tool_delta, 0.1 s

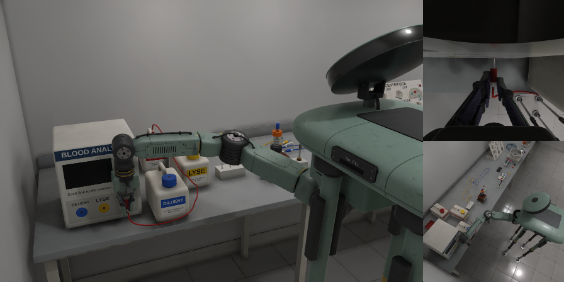R -295 687 1114, -7 98 16, 93 0 38, 12. Base. Camera 1565, 0 37 93, 100 0 0

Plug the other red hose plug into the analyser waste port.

R504501501500500500488 B500500500
